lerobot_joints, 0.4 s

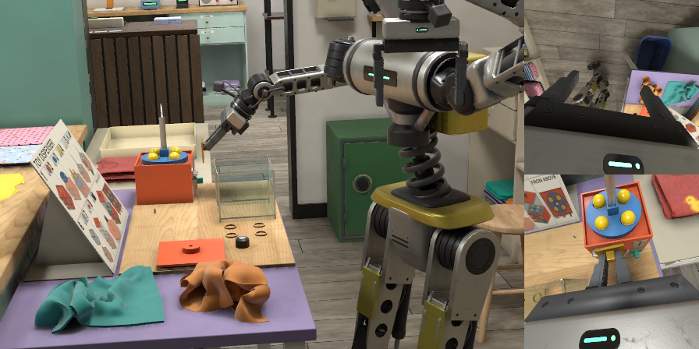R joints 106 139 -114 121 -121 43 16, 248 -589 155, 61 -33 -72, -42 -91 6, 15. L joints 169 67 -140 93 -63 114 -103, 339 420 444, 0 0 -100, 84 -54 0, 110. Torso joints 477. Base. Camera 1163 1462 697, -45 -85 -27, -88 47 -4
{"right_j1.pos": 105.8, "right_j2.pos": 138.9, "right_j3.pos": -113.7, "right_j4.pos": 121.4, "right_j5.pos": -121.0, "right_j6.pos": 42.9, "right_j7.pos": 15.5, "right_grip.pos": 14, "left_j1.pos": 168.9, "left_j2.pos": 66.6, "left_j3.pos": -139.8, "left_j4.pos": 93.0, "left_j5.pos": -62.9, "left_j6.pos": 114.4, "left_j7.pos": -102.8, "left_grip.pos": 100, "t1.pos": 476.9, "forward.pos": 0.0, "left.pos": 0.0, "turn_left.pos": 0.0}

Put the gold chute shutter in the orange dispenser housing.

{"right_j1.pos": 102.8, "right_j2.pos": 133.0, "right_j3.pos": -121.3, "right_j4.pos": 112.0, "right_j5.pos": -121.5, "right_j6.pos": 29.7, "right_j7.pos": 19.7, "right_grip.pos": 0, "left_j1.pos": 169.0, "left_j2.pos": 66.6, "left_j3.pos": -139.8, "left_j4.pos": 93.0, "left_j5.pos": -63.0, "left_j6.pos": 114.5, "left_j7.pos": -102.8, "left_grip.pos": 100, "t1.pos": 476.7, "forward.pos": -0.2, "left.pos": 0.0, "turn_left.pos": 0.0}
